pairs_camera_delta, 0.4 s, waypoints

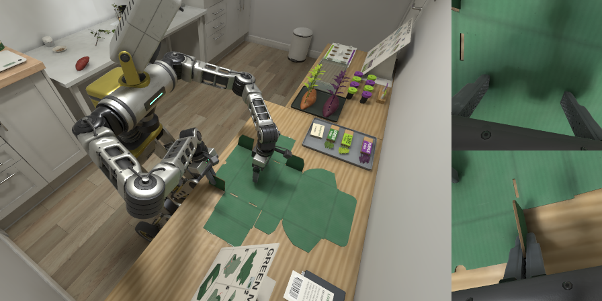R -46 115 886, 35 76 55, -50 65 -57, 2. L 146 83 952, 0 66 75, -51 64 -57, 99. Base. Camera 1552, 1 -66 -75

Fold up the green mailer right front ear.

R: position x=+28 y=-1 z=-26 rotation rx=+2.9 ry=-3.8 rz=+3.4 grip=+1 | L: position x=+0 y=+8 z=+10 rotation rx=+1.0 ry=+0.2 rz=-0.2 grip=+1 | base forward=+0 left=+0 turn_left=+0.0
